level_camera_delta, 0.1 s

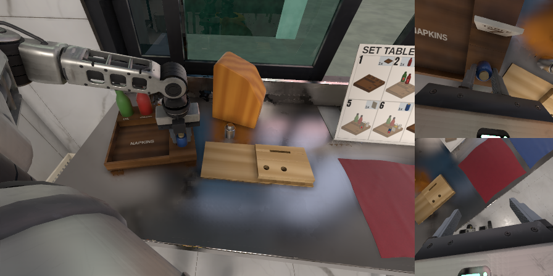R 383 217 63, 23 90 37, 85 0 -53, 110. L -80 415 387, -2 99 10, 99 0 15, 33. Base. Head 32 47. Camera 472, 0 73 68, 100 0 0

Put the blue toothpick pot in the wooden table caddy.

R500500500 L500500500500500500514 B500500500 E499500
